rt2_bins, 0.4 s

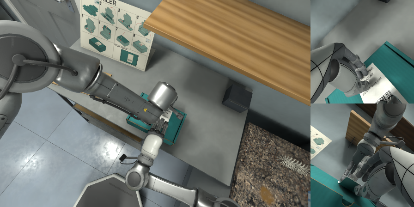R 588 -34 111, 87 1 -50, 50 0 87, 18, tips 16 33 135, 25 67 136, 7 67 135, -11 68 131. L 668 -31 94, -23 4 -97, -96 16 23, 13, tips 16 -36 134, 25 -64 135, 7 -66 136, -12 -66 132. Base. Camera 390 -30 738, 41 7 -91, 43 -89 12

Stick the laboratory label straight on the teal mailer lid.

0 129 128 128 128 128 128 213 128 128 128 128 128 128 128 128 128 128 128 128 128 128 128 128 128 128 192 128 128 128 128 128 128 128 128 128 128 128 128 128 128 128
